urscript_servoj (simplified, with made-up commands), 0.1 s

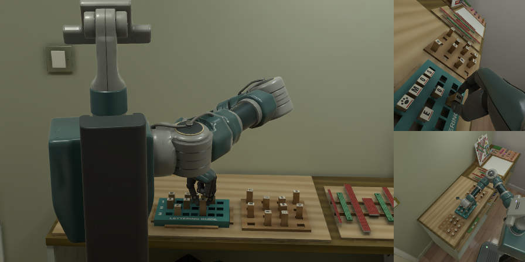R joints 102 49 -123 115 -101 103 -11, 427 -269 70, -1 -3 -100, -22 -97 3, 5, tips 15 32 124, 16 60 125, 6 45 63, -10 43 56, -22 41 51. Torso joints 661. Base. Camera -1240 45 830, 94 -17 -31, -17 -98 0
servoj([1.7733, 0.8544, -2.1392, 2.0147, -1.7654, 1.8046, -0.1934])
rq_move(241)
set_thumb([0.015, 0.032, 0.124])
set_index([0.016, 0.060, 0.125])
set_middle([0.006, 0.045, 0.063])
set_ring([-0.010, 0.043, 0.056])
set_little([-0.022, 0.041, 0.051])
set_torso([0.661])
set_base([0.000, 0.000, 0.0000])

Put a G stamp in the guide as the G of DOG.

servoj([1.7545, 0.8410, -2.1637, 2.0018, -1.7828, 1.7710, -0.1811])
rq_move(255)
set_thumb([0.016, 0.046, 0.120])
set_index([0.018, 0.046, 0.120])
set_little([-0.021, 0.041, 0.052])
